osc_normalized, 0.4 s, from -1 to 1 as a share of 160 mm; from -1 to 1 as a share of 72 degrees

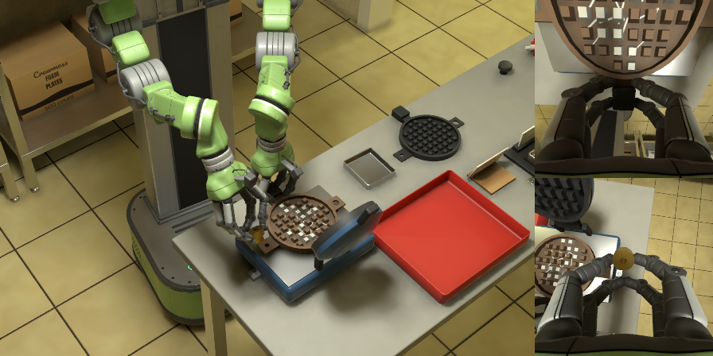R 600 -152 178, 51 14 -85, 32 -95 3, 22, tips 19 -19 146, 18 19 146, -18 6 142, -18 -5 142. L 471 -27 95, 4 0 -100, 17 -99 0, 17, tips 19 17 145, 18 -17 145, -18 -21 146, -18 20 145. Base. Camera 1483 -592 1390, -60 33 -73, 48 88 0

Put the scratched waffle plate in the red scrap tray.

[0.000, 0.000, 0.000, 0.000, 0.000, 0.000, 0.89, 0.000, 0.000, 0.000, 0.000, 0.000, 0.000, 0.000, 0.000, 0.000, 0.000, 0.000, 0.000, 0.031, 0.129, 0.146, 0.000, 0.000, 0.000, 0.96, 0.000, 0.000, 0.000, 0.000, 0.000, 0.000, 0.000, 0.000, 0.000, 0.000, -0.003, -0.007, 0.000, 0.000, 0.000]
